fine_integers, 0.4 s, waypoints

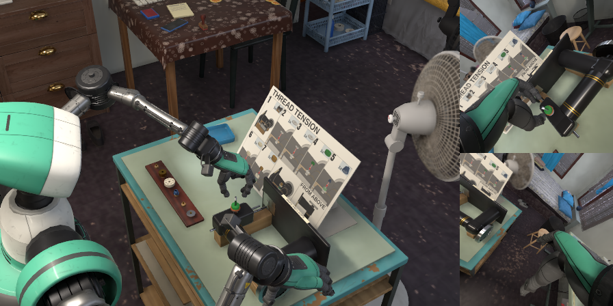R 407 -436 350, 0 0 -100, 100 0 0, 96, tips 15 -12 123, 21 106 124, 4 106 125, -13 107 122, -28 104 102. L 541 -2 187, 0 0 -100, -94 34 0, 31, tips 15 -24 124, 24 -70 126, 6 -70 126, -10 -40 66, -22 -39 60. Base. Camera -6 -906 1222, 38 66 -65, 87 -50 0
40675,-43627,34998,-22215,-22211,3,9600,1495,-1202,12307,2112,10563,12425,395,10632,12533,-1255,10666,12163,-2815,10435,10224,54066,-231,18663,-18111,25668,-35,3136,1513,-2363,12436,2380,-7006,12567,617,-6990,12560,-998,-4010,6586,-2161,-3912,5967,0,0,0

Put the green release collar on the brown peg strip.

40686,-43614,34993,-22215,-22212,6,9600,1492,-1200,12307,2112,10562,12425,393,10631,12533,-1256,10666,12164,-2816,10434,10224,54029,-247,14880,-18110,25675,-43,3056,1519,-2506,12437,2379,-6809,12566,616,-6843,12558,-1003,-4002,6589,-2167,-3961,5931,-12,3,-1
